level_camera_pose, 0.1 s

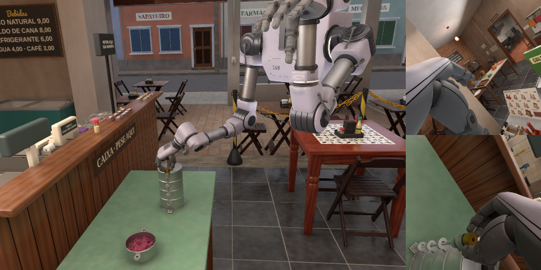R -185 578 1258, -1 95 32, -100 1 -6, 22, tips 14 28 125, 22 66 125, 5 66 126, -12 42 56, -28 40 51. L 151 13 627, -41 82 -40, 62 57 54, 96, tips 15 12 123, 26 -105 124, 5 -106 125, -16 -106 122, -40 -102 103. Base. Camera 1601, -1 31 95, 100 3 0
R454644565499595532400501494022t500500500i500500500m500500500r500500500l500500500 L538503407459582460562557554096t500500500i500500500m500500500r500500500l500500500 B500500500

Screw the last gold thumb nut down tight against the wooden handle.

R454645565485595527413501450025i500501500m500502500l500499501 L538503407460582460562557554096
